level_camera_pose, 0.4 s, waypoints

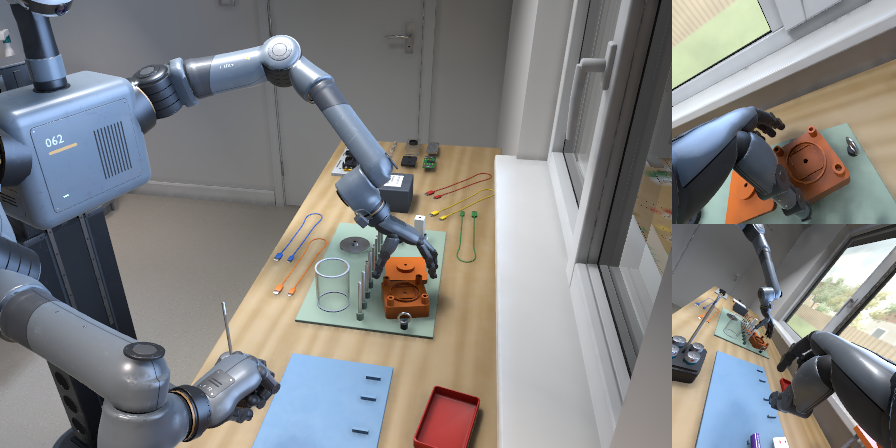R -135 619 587, 31 87 39, 55 -50 67, 18, tips 17 23 123, 26 70 125, 6 44 75, -13 40 67. L 131 716 1036, 0 99 -17, -100 -1 -5, 96, tips 17 16 121, 29 -108 122, 6 -109 124, -18 -109 120. Base. Camera 797, -2 49 87, 100 3 0
R466655397531587539555450567018t500500500i500500500m500500500r500500500 L533679509500599483400499495096t500500500i500500500m500500500r500500500 B500500500

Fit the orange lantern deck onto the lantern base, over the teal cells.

Rm500500501 L533691509501599484400500495096r500500501
